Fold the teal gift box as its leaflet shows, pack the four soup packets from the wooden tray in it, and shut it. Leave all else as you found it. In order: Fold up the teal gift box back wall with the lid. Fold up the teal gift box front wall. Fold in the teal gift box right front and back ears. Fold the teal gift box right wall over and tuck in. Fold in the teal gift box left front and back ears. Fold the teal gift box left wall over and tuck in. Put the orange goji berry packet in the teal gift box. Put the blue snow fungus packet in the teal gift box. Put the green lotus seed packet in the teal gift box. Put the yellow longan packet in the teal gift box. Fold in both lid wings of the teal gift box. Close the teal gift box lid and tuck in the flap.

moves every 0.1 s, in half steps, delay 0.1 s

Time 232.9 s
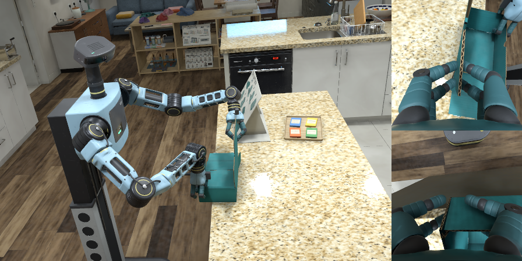C527 R478760591499600494518506598022t519479611i519517610m481520611r481480610e428707537 L525725651498577436400493495000t519509627i519496624m481494626r481506626e451695699

Rt500499498i500505499m500502498r500498499 Li501522485m501527481r501474481
Rm500506501r500496501 Li501522485m501527481r501474481
Rm500508503r500494502 Li501521485m501526481r501474481
Rm500506502 Li501521485m501527481r501474481
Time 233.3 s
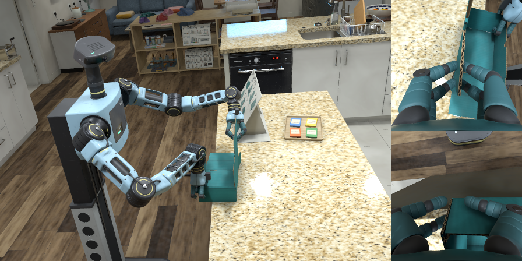C527 R478760591499600493517507598026t519478609i519521608m481522608r481479609e428707537 L525725651498577436400493495000t518509627i519496624m481494626r481506626e451695699

Rr500499500 Li501521485m501527481r501474481
Rm500502501 Li501522484m501527480r501474481
Rr500501500 Li501521484m501527480r501474481
Rm500500501
R497502500i500499500m500499500
R497506495504498499500t500503499i500495498m500495498r500504498
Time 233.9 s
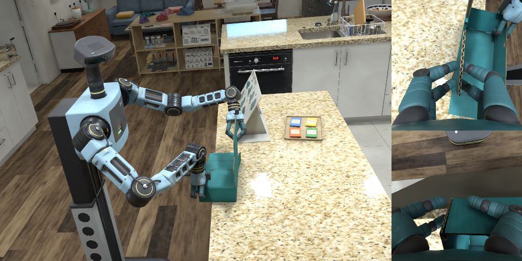C527 R478760591499600493517507598028t519478609i519522609m481525609r481478609e428707537 L525725651498577436400493495000t518509627i519496624m481494626r481506626e451695699

R493512490509494499500r500504498
R492516486512492499500m500495498r500504498
R492516486512492499500t500502499i500497499r500503499
Rt500502499m500496499r500503499
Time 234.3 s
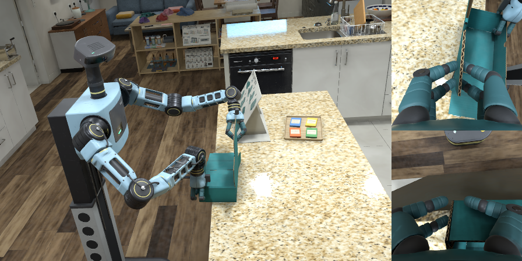C527 R478762590500600498514502599020t519481608i519517607m481521607r481482607e425707534 L525725651498577436400493495000t518509627i519496624m481494626r481506626e451695699

Rt500500501i500502502m500499502r500499502
Rt500499502i500503502r500498502
Rt500503502i500497502m500502502r500503502
Rt500504501
Rt500505500
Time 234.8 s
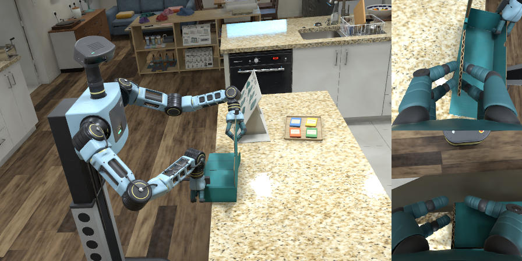C527 R477763589500600500513500599018t519482609i519517609m481521609r481483609e425707534 L525725651498577436400493495000t518509627i519496624m481494626r481506626e451695699

R497500500t500505500i500495500r500505500
Rt500505500i500495500r500505500
Rt500505500i500495500r500505500
Rt500505500i500495500r500501500
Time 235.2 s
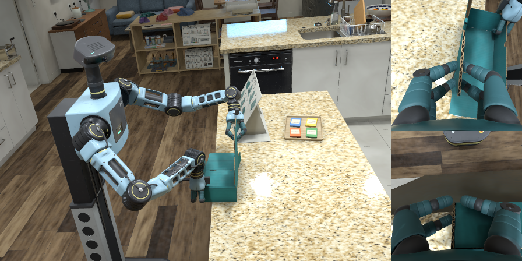C527 R477763589500600500513500599007t519489609i519511609m481522609r481488609e425707533 L525725651498577436400493495000t518509627i519496624m481494626r481506626e451695699

Rt500505500i500495500r500499500
Rt500505500i500495500
Rt500501498i500497498m500496498r500505497
Rt500504495i500492493m500489494r500511493
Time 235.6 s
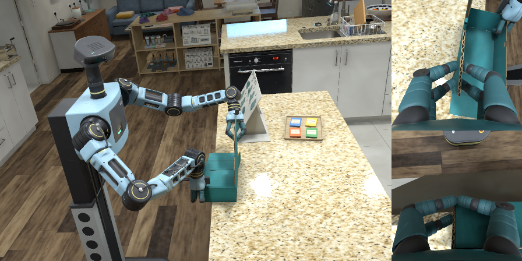C527 R477763589500600500513500599000t519494610i519507610m481522609r481487609e425707533 L525725651498577436400493495000t518509627i519496624m481494626r481506626e451695699

Rt500501497i500497496m500494497r500506496
Rt500499500i500500499m500499500r500502499
Ri500501500
hold
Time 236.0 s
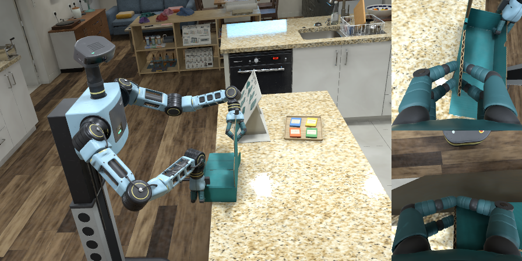C527 R477763589500600500513500599000t519493608i519506608m481520608r481490608e425707533 L525725651498577436400493495000t518509627i519496624m481494626r481506626e451695699

Rt500501500i500499499m500498499r500503499
Rt500506495i500491493m500488493r500511492
Rt500511490i500484485m500481485r500518484
hold
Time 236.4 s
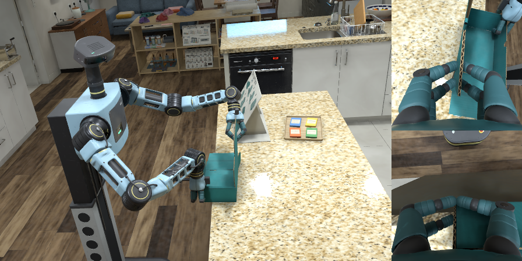C527 R477763589500600500513500599000t519494607i519505607m481518608r481491608e425707533 L525725651498577436400493495000t518509627i519496624m481494626r481506626e451695699

Rt500506495i500490491m500489492r500511491
Rt500502498i500495496m500495497r500506497
R498498501t500499500i500500499m500500499r500501500
R498502501493500500500t500496502i500505502m500504502r500497502
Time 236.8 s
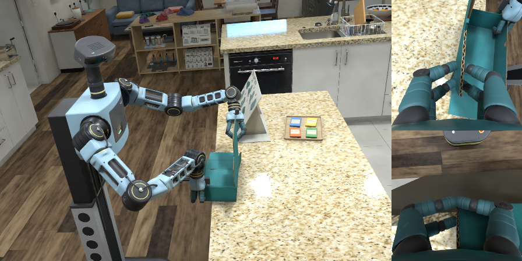C527 R477763589500600500513500599000t519494606i519504606m481516607r481494606e425707533 L525725652498577436400493495000t518509627i519496624m481494626r481506626e451695699

R499506498487500502500m500503501r500498501
R499508498484500501500i500503501
R499510498482500503500t500502499i500498498m500497498r500503498
R499512498486500500500t500504498i500495497m500494497r500506497
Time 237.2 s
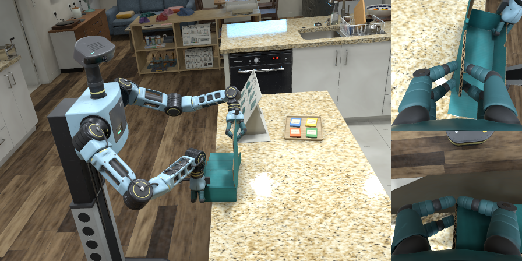C527 R477764589499600494513506599002t519490608i519509608m481520608r481491608e426707536 L525725652498577436400493495000t518509627i519496624m481494626r481506626e451695699

R499514498488500501500m500495497r500505497
R496516498t500502499i500498499m500498499r500504498 Lt501485492i500521486
R497520500t500499501i500502502m500502502r500499501
R498524501
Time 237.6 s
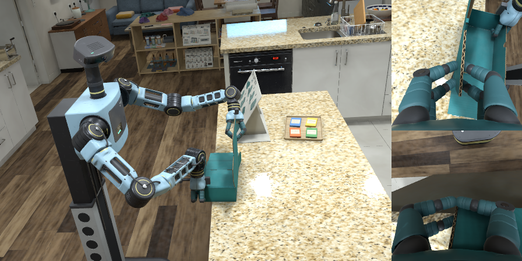C527 R477765589499599488513512598000t519493607i519506606m481517606r481492606e427707538 L524725652498577436400493495000t518509627i519496624m481494626r481506626e451695699

R498526501m500502502
R499526498t500501499i500498499m500499499r500502499
Rr500503499
Rm500498499
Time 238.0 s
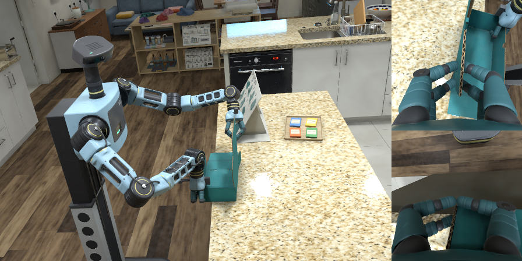C527 R477766589500599488513511598000t519492607i519507607m481518608r481490608e427708538 L524724652498576436400493495000t519509627i519496624m481494626r481506626e451694699

Rt500502500
Rt500501501i500500501m500501501r500502500
Rt500500501r500501500
hold
hold
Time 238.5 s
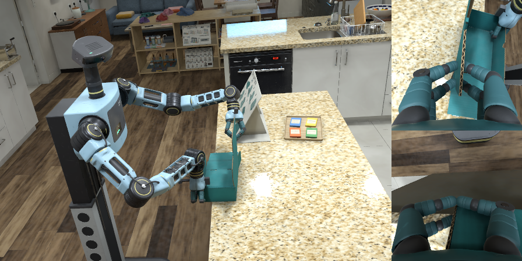C527 R477766589501599489513511599000t519493608i519507608m481519608r481490608e427708538 L524724652498576436400494495000t519509627i519496624m481494626r481506626e451694699

Rt500505496i500492494m500492495r500509494
Rt500510491i500486487m500484488r500516487
Rt500511490i500484484m500482486r500518484
Rt500507494i500489490m500491494r500513489
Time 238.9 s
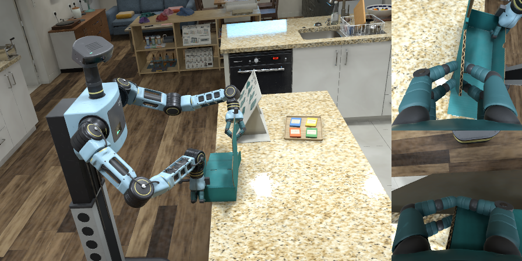C527 R477766589501599488513512598000t519494606i519504606m481512603r481492607e427708538 L524724652498576436400494495000t519509627i519496624m481494626r481506626e451694699

Rt500503498i500495496m500500501r500509494
Rt500499500i500500499m500504503r500504497
Rt500496502i500504502m500508505r500500501
Ri500504502r500501500
Ri500503501r500501500
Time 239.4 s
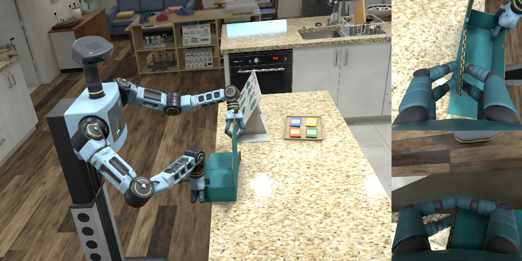C527 R477766589501599488513512598000t519492607i519507607m481516606r481490608e427708538 L524724652498576436400493495000t519509627i519496624m481494626r481506626e451694699

Rt500505497i500494495m500494496r500509494
Rt500510491i500486487m500485488r500516486
Rt500512489i500483483m500481484r500519482
Rt500508492i500487488m500487489r500517483
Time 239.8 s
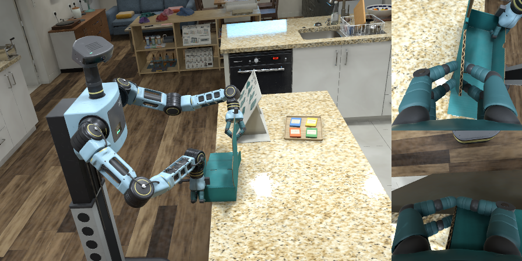C527 R477766589500599488513512598000t519494605i519504604m481512604r481492608e427708538 L524724652498576436400493495000t519509627i519496624m481494626r481506626e451694699

R499514498502500503500t500506496i500492494m500494497r500514488
R499504498505500504500t500502498i500496497m500498499r500510492
R498494501507500503500t500499501i500500501m500502502r500506496
R498488501508500501500t500497502i500503502m500505503r500504498
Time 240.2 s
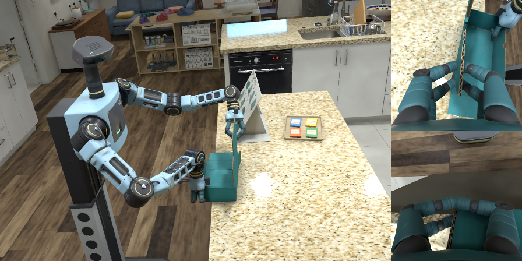C527 R477765589500599489513511599000t519494606i519504604m481511604r481491608e427708537 L524724652498577436400493495000t519509627i519496624m481494626r481506626e451694699

R497488502t500495502i500506503r500502498
Rt500491502i500511503m500504503r500497499
Rt500489502i500513503m500502503r500493499
R496496501503500500500r500493499
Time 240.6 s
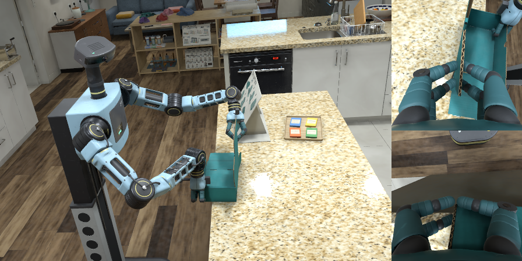C527 R477764589499600492513508599009t519486608i519512607m481516607r481488610e427708536 L525725651498577436400493495000t519509627i519496624m481494626r481506626e451695699

Rm500501502r500494499
Rt500499500
R494498499502500506500t500501500i500500501r500499500
R492494499503500515500i500499500r500501500
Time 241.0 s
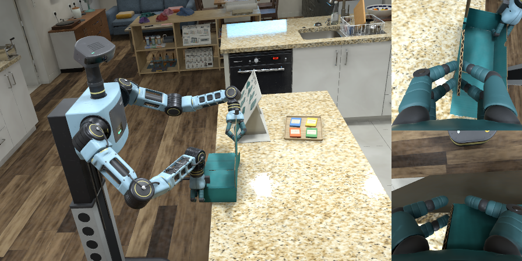C527 R477763590499600493513507599023t519480609i519519609m481518609r481482609e427708536 L525725651498577436400493495000t519509627i519496625m481494626r481506626e451695699

R488490501505500521500
R488488501506500523500t500501500i500499500
R490490502504500517500
Rt500501500i500499500m500498499
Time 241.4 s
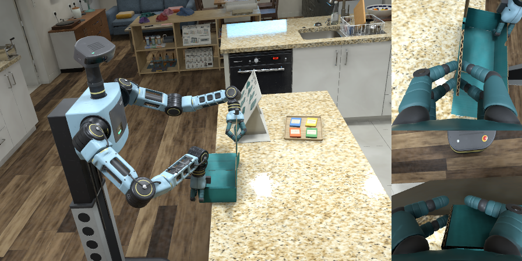C527 R475762590488599496512506599021t519482609i519518609m481519610r481482609e428707538 L525725651498577436400493495000t519509627i519496625m481494626r481506626e451695699

hold
Rt500505500i500495500 Li501522485m501526481r501474481
Rm500499499
Rt500505500i500495500
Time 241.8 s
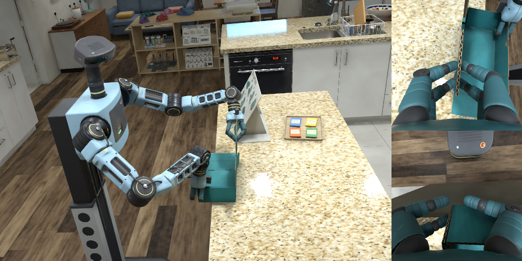C527 R475762590486599496512505599015t519484609i519516609m481518610r481482609e428707538 L525725651498577436400493495000t519509627i519496625m481494626r481506626e451695699

Rt500505500i500495500
Rt500505500i500495500
Rt500505500i500495500
Rt500505500i500495500
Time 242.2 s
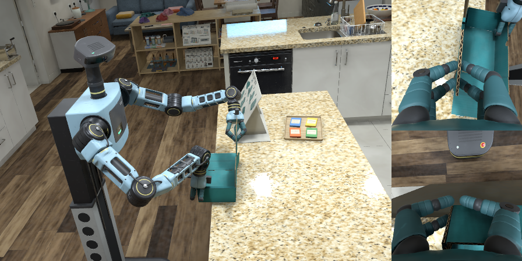C527 R475762590486599496512505599004t519491609i519510609m481519610r481482609e428707538 L525725651498577436400493495000t519509627i519496625m481494626r481506626e451695699

Rt500505500i500495500
Rt500501499i500499499m500497498r500502499
Rt500501498i500497497m500494496r500505497
Rt500500499i500499498m500496498r500503499
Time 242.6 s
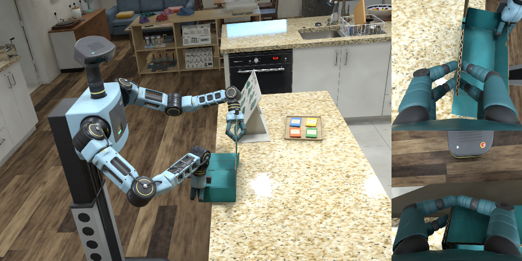C527 R475762590486599496512506599000t519494609i519508609m481518610r481482609e428707538 L525725651498577436400493495000t519509627i519496625m481494626r481506626e451695699

hold
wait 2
Rt500499499i500500499m500499499r500501499
Rt500494500i500505500m500501499r500499499
Rt500487501i500512501m500504500r500496500 Li501522484m501526481r501474481
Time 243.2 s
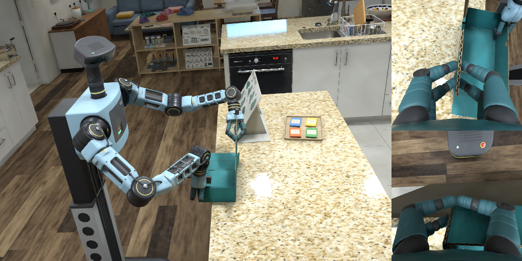C527 R475762590486599496512505599000t519492608i519508608m481517609r481483609e428707538 L525725651498577436400493495000t519509627i519496625m481494626r481506626e451695699

Rt500486501i500514501m500505500r500495500
Rm500505500r500495500
Rm500503500r500497500
Rr500499500
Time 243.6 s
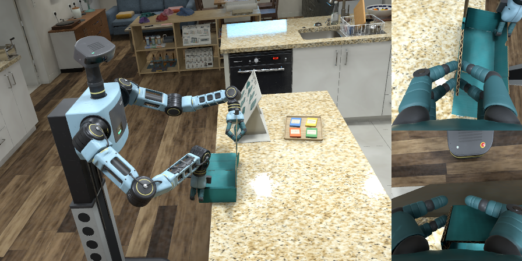C527 R475762590486599496512505599026t519479609i519521609m481522609r481478609e428707538 L525725651498577436400493495000t519509627i519496625m481494626r481506626e451695699

hold
R498500497
R497502495m500500501
R494504492498498501500
R493506490498496501500
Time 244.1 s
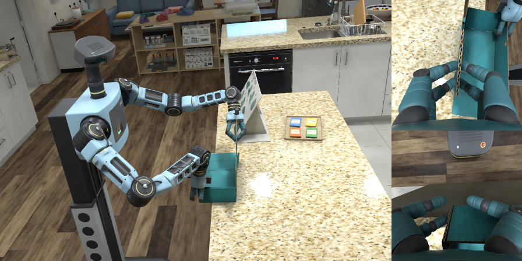C527 R475762589486599496512506599028t519478609i519522609m481523609r481478609e428707538 L525725651498577436400493495000t519509627i519496625m481494626r481506626e451695699

Rm500499500
R497502495497496500500
Rm500498500
hold
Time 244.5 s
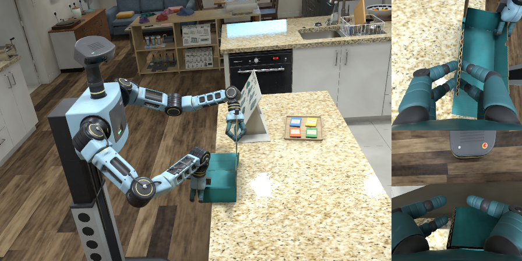C527 R474762588486599494510507599028t519478609i519522609m481523609r481478609e428707537 L525725651498577436400493495000t519509627i519496625m481494626r481506626e451695699

R497500500500500500500t500505500i500495500m500499500r500505500
Rm500500499
Rt500505500i500495500r500505500
Rt500505500i500495500r500505500
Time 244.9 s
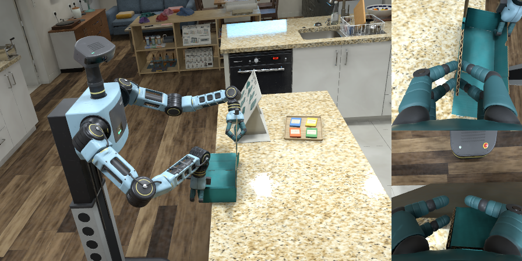C527 R474762588486599494510507599019t519483609i519518609m481523609r481482609e428707537 L525725651498577436400493495000t519509627i519496625m481494626r481506626e451695699

Rt500505500i500495500r500505500
Rt500505500i500495500r500505500
Rt500505500i500495500r500505500
Rt500505500i500495500r500505500
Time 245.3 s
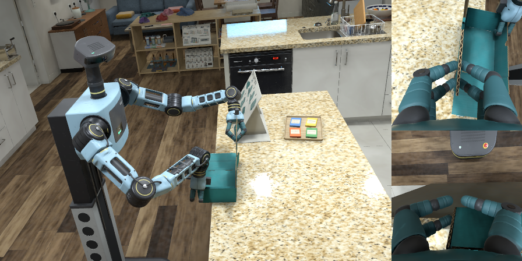C527 R474762588486599494510507599008t519489609i519512609m481524609r481487609e428707537 L525725651498577436400493495000t519509627i519496625m481494626r481506626e451695699

Rt500505500i500495500m500500501r500499500
Rt500505500i500495500r500499500
Rt500504500i500495500
Rt500501499i500498499m500497499r500503499
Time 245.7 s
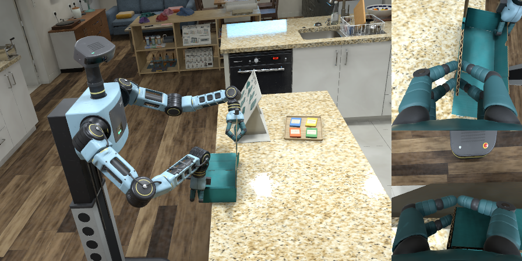C527 R474762588486599494510507599000t519494610i519508610m481524609r481487609e428707537 L525725651498577436400493495000t519509627i519496625m481494626r481506626e451695699

Rt500502497i500496496m500494497r500507496 Lt499485492i501522484m501526481r501474481
Rt500500498i500499497m500497498r500504498 Li501522484m501526481r501474481
Ri500499499m500498499 Li501522484m501526481r501474481
Ri500500499 Li501522484m501526481r501474481
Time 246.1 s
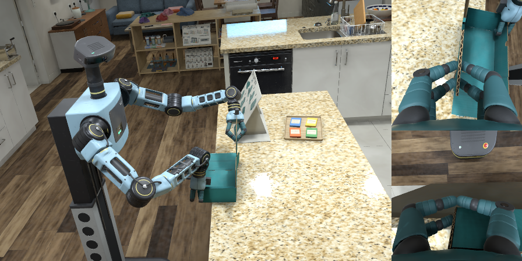C527 R474763588486599494510507599000t519494608i519507608m481522608r481489609e428707537 L525725651498577436400493495000t518509627i519496625m481494626r481506626e451695699

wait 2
R499498498
R498498494
R496498491
R496498488
R495498486
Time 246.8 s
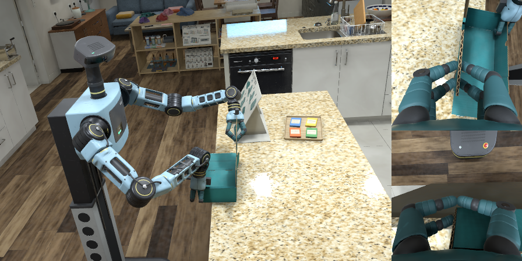C527 R474762588486599495510507599000t519494608i519508608m481522609r481490608e427707537 L525725651498577436400493495000t518509627i519496625m481494626r481506626e451695699

R495498486t500501500i500498500
R495498486
R496498488m500498499
R496500488
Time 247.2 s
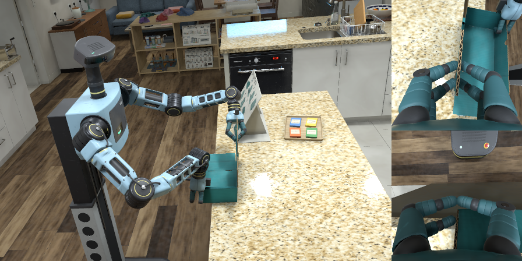C527 R474762586486599495510507599000t519494609i519507609m481522609r481491608e427706535 L525725651498577436400493495000t518509627i519496625m481494626r481506626e451695699

R497500492r500501500
hold
hold
hold
R496502498500500503500
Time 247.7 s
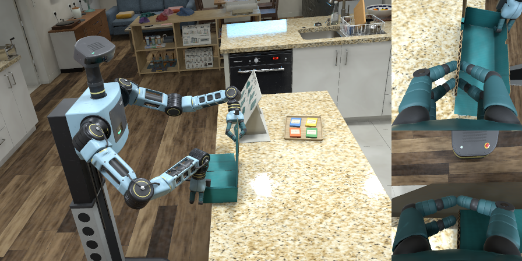C527 R474762585486599495510507599000t519494609i519507609m481522609r481492607e427706535 L525725651498576436400493495000t518509627i519496625m481494626r481506626e451695699

R496504498500500507500
R496506498500500510500
R497506500501500512500
R496504498499500508500
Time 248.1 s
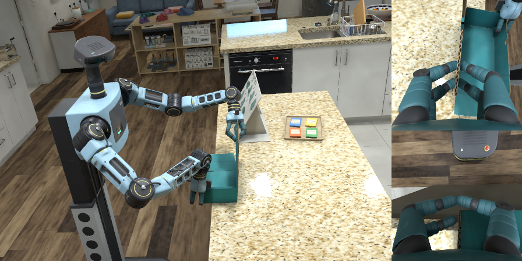C527 R474763584481598495509507599000t519494609i519507609m481522608r481492607e427706536 L525725651498576436400493495000t518509627i519496625m481494626r481506626e451695699

R497502495495500506500
R495500493492500503500
R497500492490500502500
R497500492488500501500
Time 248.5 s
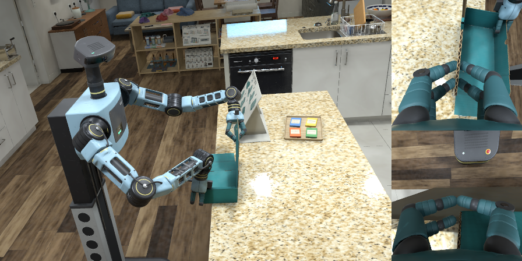C527 R474763584478597492509511599000t519494609i519507609m481522608r481492607e429706537 L525725651498577436400493495000t518509627i519496625m481494626r481506626e451695699

R497502492488500501500
R495506493
R495510496
R495512496
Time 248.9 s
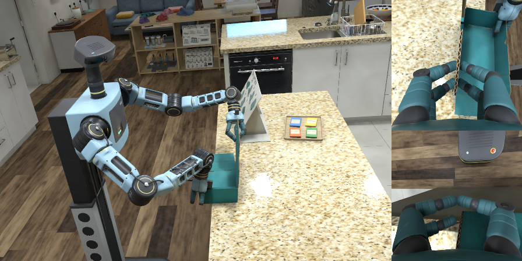C527 R474763583478597487509515598000t519494609i519507609m481522607r481492607e429706538 L524725651498577436400493495000t518509627i519496625m481494626r481506626e451695699

R495514496
hold
hold
hold
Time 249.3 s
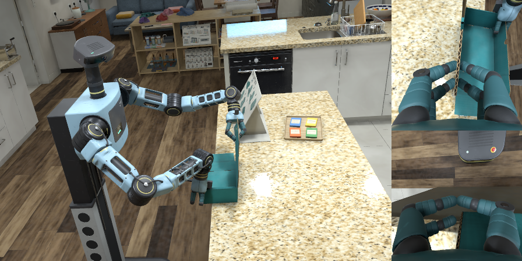C527 R474764583479597487509515598000t519494609i519507609m481522607r481492607e429706538 L524725651498576436400493495000t518509627i519496625m481494626r481506626e451695699

R495512496
R495514496498500504500
R495518496497500507500 Lt501485492i500523483
R495520496
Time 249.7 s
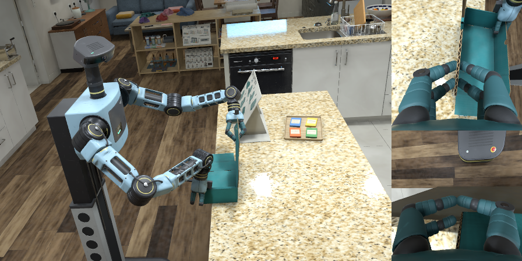C527 R474764583479597487509515598000t519494609i519507609m481522607r481492607e429706538 L524725651498576436400493495000t518509627i519496625m481494626r481506626e451695699

R495520496499500508500
R495522496
R497524495498502511500
hold
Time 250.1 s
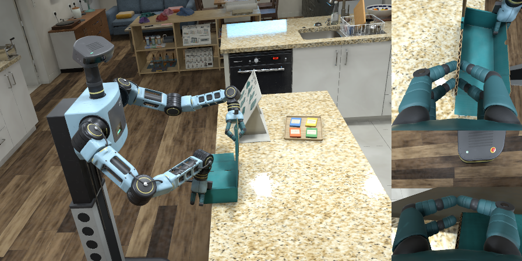C527 R474764583479597488509514599000t519494609i519507609m481521607r481492607e429706539 L524725651498576436400493495000t518509627i519496625m481494626r481506626e451695699

hold
R497522495497500510500
hold
hold
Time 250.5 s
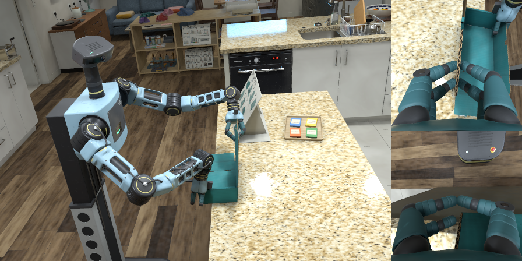C527 R474764583479597488509515598000t519494609i519507609m481521607r481492607e429706539 L524725651498576436400493495000t518509627i519496625m481494626r481506626e451694699

hold
R496512498i500499499
R497502500t500496500i500504500m500500502r500495501
R497492502t500487501i500512501m500502502r500488502e513490508
R498482504t500483501i500517501m500504503r500484502e515486507
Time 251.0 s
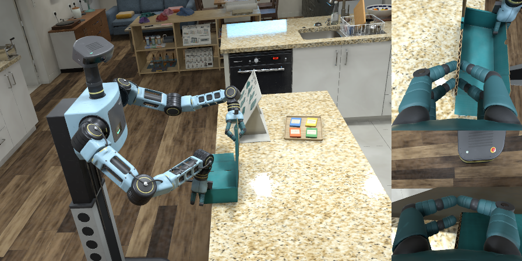C527 R474764583478597487509515598001t519492609i519509609m481521607r481490608e430706539 L524725651498577436400493495000t518509627i519496625m481494626r481506626e451695699

R500462507t500485500m500504502e523472501
R504442509t500492500i500509500e531456495
R506426508e535442488
R509420506502500499500e536436485
